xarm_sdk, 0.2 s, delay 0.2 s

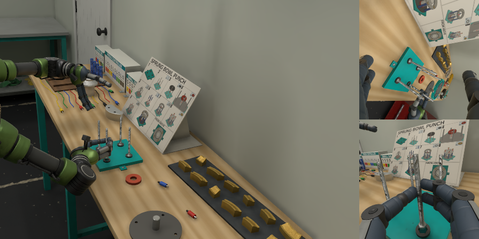R 436 -61 97, 83 56 1, 56 -83 0, 2, tips 0 -10 145, 12 9 146, -12 9 146. L 493 196 166, 50 -62 -61, 43 -43 79, 126, tips 0 75 145, 12 -74 147, -12 -74 147. Base. Camera 50 -1178 783, 47 76 -44, 87 -49 9
right.set_servo_cartesian([436.5, -61.3, 97.0, 10.2, -89.6, -156.0])
right.set_gripper_position(14)
right.move_thumb(0.0, -10.0, 144.5)
right.move_index(11.5, 9.3, 146.1)
right.move_middle(-11.5, 9.1, 146.0)
left.set_servo_cartesian([493.0, 195.5, 166.3, 127.6, 3.0, 41.0])
left.set_gripper_position(850)
left.move_thumb(0.0, 75.2, 145.4)
left.move_index(11.5, -74.1, 146.5)
left.move_middle(-11.5, -74.1, 146.5)
base.move(0.0, 0.0, 0.0)

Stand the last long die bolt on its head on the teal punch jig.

right.set_servo_cartesian([436.8, -61.8, 87.9, 10.6, -89.7, -151.0])
right.set_gripper_position(0)
right.move_thumb(0.0, 3.2, 138.5)
right.move_index(11.5, -2.1, 140.9)
right.move_middle(-11.5, -2.9, 140.7)
left.set_servo_cartesian([493.1, 195.3, 166.3, 127.5, 3.0, 41.0])
base.move(0.1, 0.2, 0.0)
